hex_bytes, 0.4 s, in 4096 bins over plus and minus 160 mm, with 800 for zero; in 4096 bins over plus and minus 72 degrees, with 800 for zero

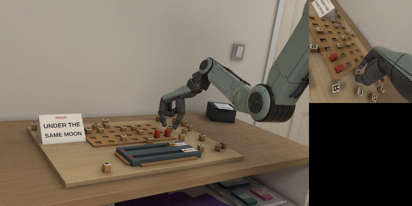R 102 347 1219, 0 100 0, -88 0 48, 11, tips 19 35 149, 21 78 150, 8 52 90, -13 49 80. Camera 398, 3 22 98, 99 -12 0

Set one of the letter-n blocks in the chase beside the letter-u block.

80180582B800800800FC28068468008107AC802800800800800800800
